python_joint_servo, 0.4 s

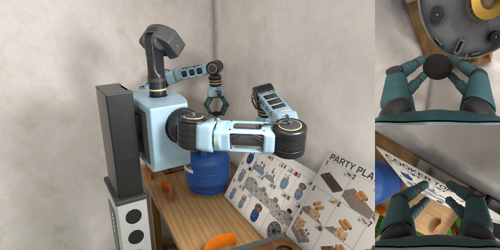R joints 86 46 -76 117 -99 90 -45, 461 -117 992, 25 11 -96, 42 -91 0, 32, tips 19 -24 131, 19 24 131, -19 24 131, -19 -24 131. L joints 106 62 -90 111 102 -101 31, 435 257 1035, 1 0 -100, -95 32 -1, 41, tips 19 29 131, 19 -29 131, -19 -29 131, -19 29 131. Torso joints 661. Base. Camera -308 -1053 1466, 39 87 -31, 90 -42 -5
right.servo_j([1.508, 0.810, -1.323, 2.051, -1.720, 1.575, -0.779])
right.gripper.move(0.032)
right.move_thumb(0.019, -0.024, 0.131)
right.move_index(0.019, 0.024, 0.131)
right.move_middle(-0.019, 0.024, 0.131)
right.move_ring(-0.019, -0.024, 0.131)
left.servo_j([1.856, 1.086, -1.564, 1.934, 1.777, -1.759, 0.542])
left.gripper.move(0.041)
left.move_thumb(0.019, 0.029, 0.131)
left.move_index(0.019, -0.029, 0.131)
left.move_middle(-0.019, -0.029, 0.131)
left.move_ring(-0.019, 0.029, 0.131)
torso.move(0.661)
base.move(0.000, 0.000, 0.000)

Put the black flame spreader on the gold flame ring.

right.servo_j([1.508, 0.809, -1.323, 2.050, -1.721, 1.574, -0.780])
right.gripper.move(0.031)
right.move_thumb(0.019, -0.023, 0.132)
right.move_index(0.019, 0.023, 0.131)
left.servo_j([1.912, 1.030, -1.427, 2.208, 1.979, -1.805, 0.445])
left.gripper.move(0.027)
left.move_thumb(0.019, 0.019, 0.129)
left.move_index(0.019, -0.012, 0.127)
left.move_middle(-0.019, -0.013, 0.127)
left.move_ring(-0.019, 0.012, 0.127)
